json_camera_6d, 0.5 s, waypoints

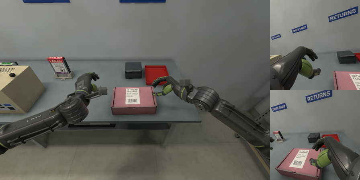R 97 -4 568, -75 30 59, 10 -83 55, 35, tips 14 22 124, 23 72 125, 6 72 125, -10 40 66, -21 39 59. L -180 -32 567, 21 2 98, 43 90 -11, 36, tips 15 -22 125, 24 -72 125, 6 -72 126, -10 -40 66, -21 -39 60. Base. Head -3 44. Camera 543, 0 -72 -70
{"right": {"position": [0.097, -0.004, 0.568], "rotation": [-0.658, -0.466, -0.592, 0.097, -0.832, 0.547], "gripper": 0.035, "thumb": [0.014, 0.022, 0.124], "index": [0.023, 0.072, 0.125], "middle": [0.006, 0.072, 0.125], "ring": [-0.010, 0.040, 0.066], "little": [-0.021, 0.039, 0.059]}, "left": {"position": [-0.180, -0.032, 0.567], "rotation": [0.880, -0.440, -0.178, 0.427, 0.898, -0.112], "gripper": 0.036, "thumb": [0.015, -0.022, 0.125], "index": [0.024, -0.072, 0.125], "middle": [0.006, -0.072, 0.126], "ring": [-0.010, -0.040, 0.066], "little": [-0.021, -0.039, 0.060]}, "base": [0.000, 0.000, 0.000], "head": [-0.051, 0.769]}

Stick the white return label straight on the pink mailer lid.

{"right": {"position": [0.170, -0.022, 0.553], "rotation": [-0.641, -0.529, -0.556, 0.182, -0.809, 0.560], "gripper": 0.035, "thumb": [0.015, 0.021, 0.124], "index": [0.023, 0.071, 0.125], "middle": [0.007, 0.072, 0.125], "ring": [-0.010, 0.040, 0.066], "little": [-0.021, 0.039, 0.060]}, "left": {"position": [-0.179, -0.032, 0.567], "rotation": [0.880, -0.441, -0.178, 0.427, 0.897, -0.112], "gripper": 0.035, "thumb": [0.015, -0.021, 0.125], "index": [0.024, -0.072, 0.126], "middle": [0.006, -0.072, 0.126], "ring": [-0.010, -0.040, 0.065], "little": [-0.021, -0.040, 0.060]}, "base": [0.000, 0.000, 0.000], "head": [-0.050, 0.769]}
